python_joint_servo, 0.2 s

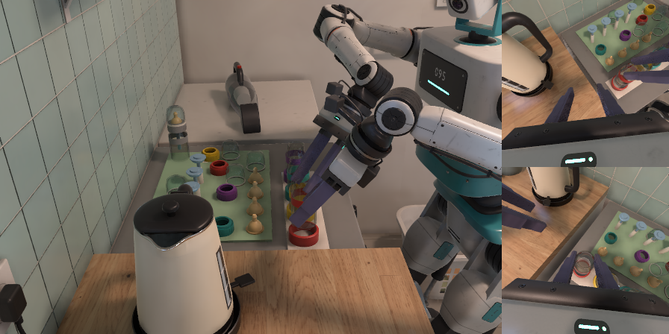R joints 109 -3 -99 93 -111 73 87, 505 137 149, 61 18 -77, 27 -96 0, 43. L joints 94 70 -78 105 -85 70 1, 541 285 182, 47 -33 -82, -58 -82 0, 58. Torso joints 326. Base. Camera 738 1024 679, -12 -87 -47, -99 16 -4
right.servo_j([1.908, -0.055, -1.734, 1.625, -1.943, 1.277, 1.522])
right.gripper.move(0.043)
left.servo_j([1.644, 1.216, -1.358, 1.832, -1.482, 1.228, 0.019])
left.gripper.move(0.058)
torso.move(0.326)
base.move(0.000, 0.000, 0.000)

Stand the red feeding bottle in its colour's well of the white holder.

right.servo_j([1.895, -0.060, -1.746, 1.624, -1.958, 1.270, 1.532])
right.gripper.move(0.037)
left.servo_j([1.643, 1.215, -1.358, 1.831, -1.482, 1.228, 0.019])
